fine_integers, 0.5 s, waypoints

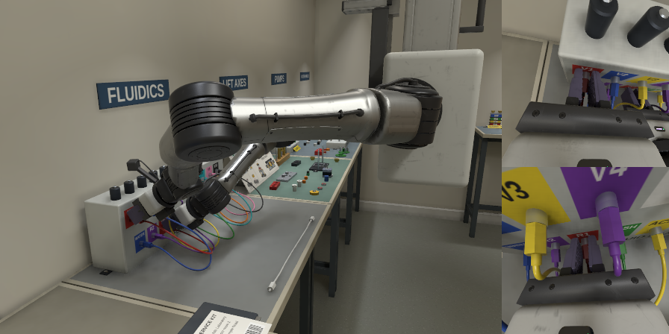R 636 127 70, 82 0 -57, 0 -100 0, 13. L 638 262 151, 81 0 -59, 0 -100 0, 13. Base. Camera 52 976 494, 35 -90 -25, -93 -36 -2
63627,12710,7016,27826,-46,14547,1308,63797,26192,15079,27944,7,14253,1312,0,0,0

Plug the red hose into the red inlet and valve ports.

63252,12747,6916,27839,-10,14514,0,63402,26272,15062,27878,-33,14542,6,7,8,-10
